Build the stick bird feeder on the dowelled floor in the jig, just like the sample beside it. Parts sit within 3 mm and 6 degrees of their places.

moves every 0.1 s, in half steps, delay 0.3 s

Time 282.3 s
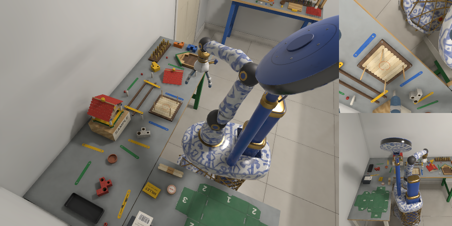C553 R549732491500600500481500402142t500418647i571541647m429541647e587655420

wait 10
R500494500
R500482500e500484500
R500468500e500466500
R500456500e500456500
R500448500e502456500
R500450500e500456500
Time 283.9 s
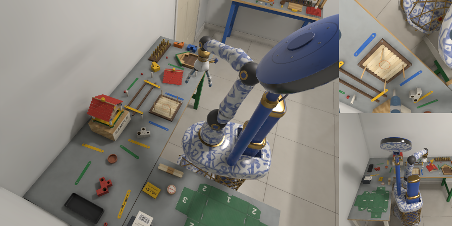C553 R549729491500600500481500402142t500418647i571541647m429541647e587654420

R500454500e500456500
R500456500e500458500
R500458500e500458500
R500460500e498458500
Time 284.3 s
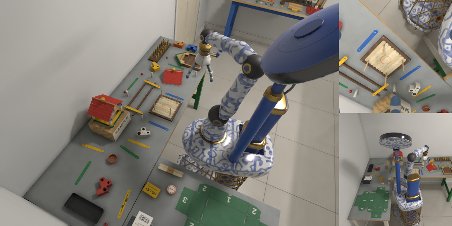C553 R550719491500600500481500402142t500418647i571541647m429541647e587645420

R500462500e498458500
R500472500e498458502
R500486500
hold
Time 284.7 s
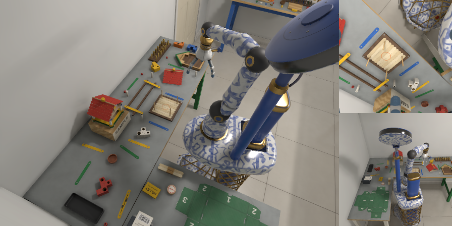C553 R550709491500600500481500402142t500418647i571541647m429541647e587633420

hold
hold
hold
R498500500
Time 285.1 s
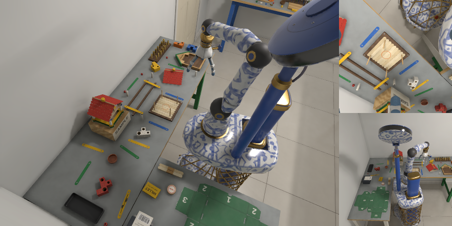C553 R550707491500600500481500402142t500418647i571541647m429541647e587630420

R488496500
R464490501504504498500
R426484499508510496500
R384478490510514496500
R346476472512516498500
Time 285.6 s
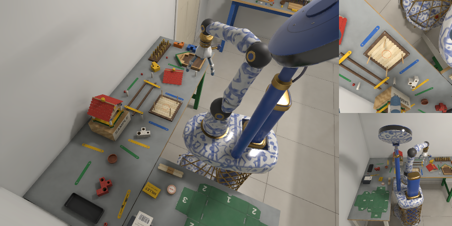C553 R548706491500600500481500402142t500418647i571541647m429541647e586630420

R315480443512516502500
R295490405512518504500
R286502363508518508500
R291514323502518510500
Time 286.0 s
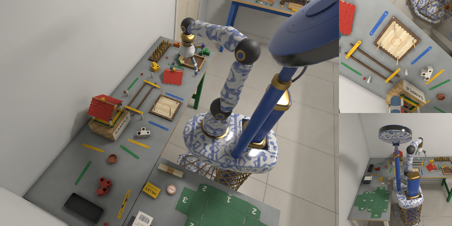C553 R516702485504599509469510405142t500418647i571541647m429541647e571628423

R317526287496518512500
R353536266492518510500
R393540261486516508500
R431538275484514504500e437522463
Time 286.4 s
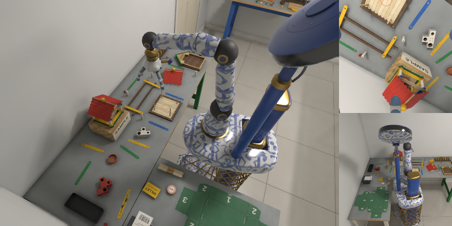C553 R472704451501599513456512411142t500418647i571541647m429541647e549630421

R463532305484512502500e454520469
R484526348486510500500e468516472
R495518398490508500500e480512480
R499508450494504500500
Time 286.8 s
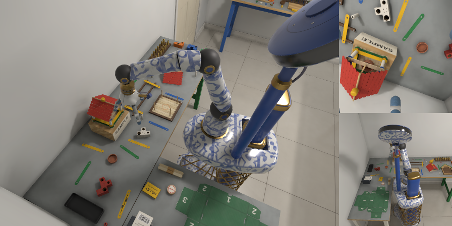C553 R455712404500600505446504416142t500418647i571541647m429541647e535635412

hold
hold
hold
R500500500
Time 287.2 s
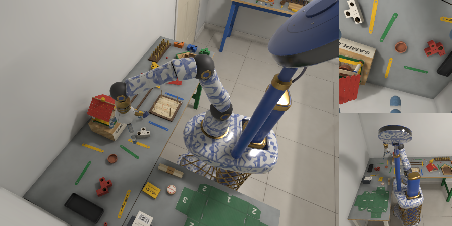C553 R454715390500600501443501418142t500418647i571541647m429541647e531637410

R500504500t500505500i495497500m505497500
R500510500t500511500i491495500m509495500
R500518502t500511500i490494500m510494500
R500524502t500509500i491495500m509495500
R500530502t500507500i491495500m509495500
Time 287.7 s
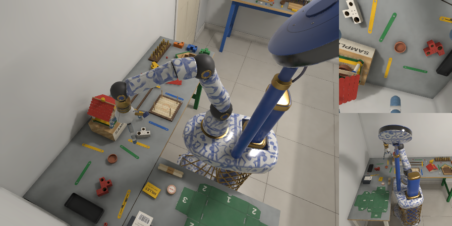C553 R454715390500600500443500418142t500419647i569540647m431540647e532637410

R498538500t500505500i491495500m509495500
R498542500t500505500i491495500m509495500
R498542500498500500500t500506500i491495500m509495500
R500542502t500508500i491495500m509495500
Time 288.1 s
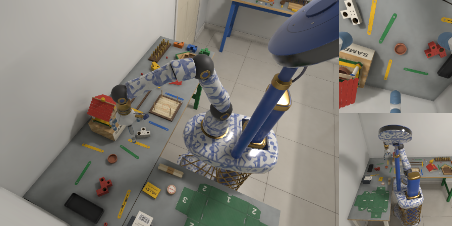C553 R454721391500600500443500418114t500434647i555532647m445532647e530638409

R500544502t500508500i490494500m510494500
R500544500t500508500i490494497m510494497
R500544500t500508500i490494493m510494493
R500544500t500508500i490494489m510494489
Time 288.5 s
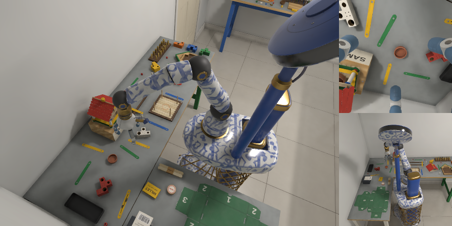C553 R454730391500600500443500418092t500442647i545526647m455526647e527639409

R498544500t500509498i490494489m510494489
R498544500t500511493i491495493m509495493
R500544502t500512489i497498496m503498496
R500542502t500512488i498499498m502499498
